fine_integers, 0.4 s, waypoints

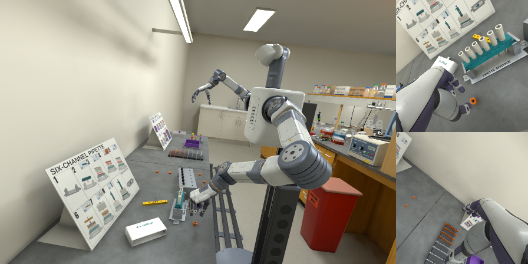R 376 -409 462, 0 0 -100, 100 0 0, 96, tips 15 -12 123, 21 106 124, 4 106 125, -13 107 122, -28 104 102. L 368 282 57, 0 0 -100, -100 -6 0, 14, tips 15 -27 124, 15 -67 125, 6 -44 73, -10 -41 65, -22 -39 59. Base. Camera 434 1026 565, -4 -98 -22, -99 2 12
37581,-40854,46226,22211,22209,8,9600,1492,-1202,12307,2112,10564,12424,394,10632,12533,-1255,10668,12163,-2815,10435,10223,36844,28189,5716,-22803,21579,-20,1389,1501,-2690,12418,1506,-6724,12531,611,-4433,7284,-1034,-4073,6523,-2161,-3874,5929,0,0,0

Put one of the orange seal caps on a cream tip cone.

37588,-40889,46206,22211,22212,5,9600,1492,-1200,12307,2113,10562,12425,393,10631,12533,-1256,10666,12164,-2815,10434,10224,36791,28163,2299,-22708,21660,-15,1366,1505,-2878,12420,1496,-6454,12526,605,-4368,7337,-1025,-4024,6646,-2126,-3878,5913,-4,-1,-2
